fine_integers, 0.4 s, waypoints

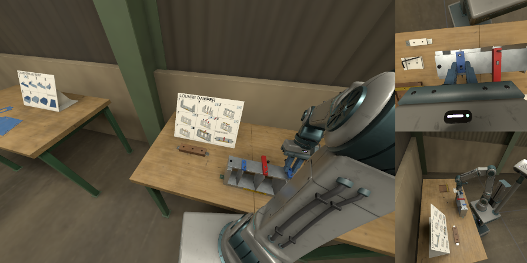R 301 -212 196, -27 7 -96, 22 98 0, 17. Base. Camera 6 153 679, 72 3 -69, 4 -100 0
30125,-21209,19615,-3139,-28414,-505,1738,0,0,0

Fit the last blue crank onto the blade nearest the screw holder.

30099,-21259,18226,-3137,-28427,-495,49,1,-3,0
